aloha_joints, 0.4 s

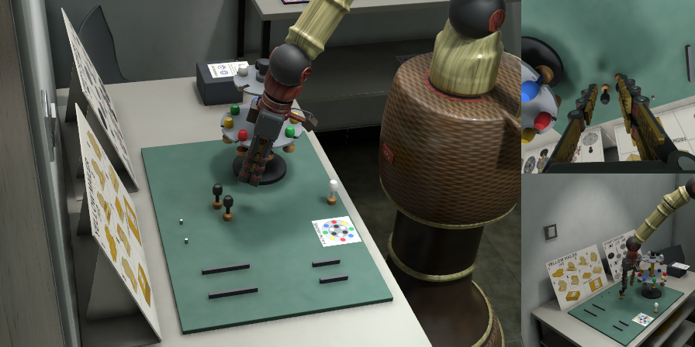R joints -18 10 46 84 -20 32 61, 610 136 137, 21 -12 -97, 45 89 -1, 34. Torso joints 259. Base. Camera 1055 1434 1146, -27 -76 -60, -95 31 4
[-0.312, 0.175, 0.806, 1.468, -0.351, 0.551, 1.068, 0.26, 0.259, 0.000, 0.000, 0.000]

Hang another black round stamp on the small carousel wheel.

[-0.315, 0.283, 0.789, 1.353, -0.372, 0.573, 1.142, 0.26, 0.259, 0.000, 0.000, 0.000]
